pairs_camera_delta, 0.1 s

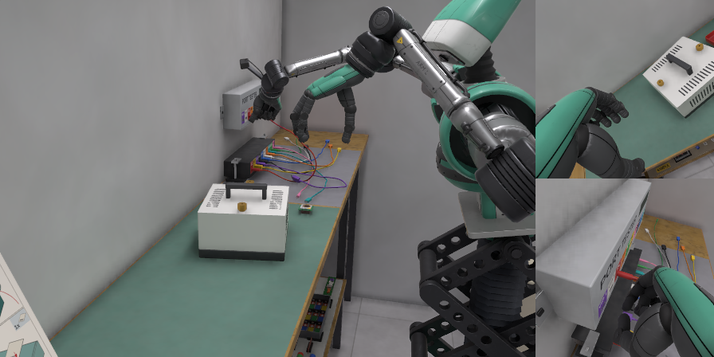R -48 -173 1711, -45 81 38, 27 -28 92, 0, tips 17 36 106, 19 56 107, 6 44 74, -10 40 66, -22 39 59. L 107 -81 1020, -1 95 30, 97 8 -22, 61, tips 15 -9 125, 21 -85 126, 4 -85 125, -12 -86 122, -27 -87 110. Base. Camera 538, 1 -95 -30

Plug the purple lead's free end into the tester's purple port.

R: position x=-5 y=+0 z=+1 rotation rx=+0.0 ry=+1.4 rz=+0.4 grip=+1 thumb thumb_x=+1 thumb_y=+6 thumb_z=-3 index index_x=+1 index_y=-6 index_z=-3 middle middle_x=+0 middle_y=+0 middle_z=-3 ring ring_x=+0 ring_y=+0 ring_z=-2 little little_x=+1 little_y=+0 little_z=-2 | L: position x=+0 y=+0 z=+0 grip=+1 thumb thumb_x=+0 thumb_y=+0 thumb_z=+0 index index_x=+0 index_y=+1 index_z=+0 middle middle_x=+0 middle_y=+0 middle_z=+0 ring ring_x=+0 ring_y=+0 ring_z=+0 little little_x=+0 little_y=+0 little_z=+0
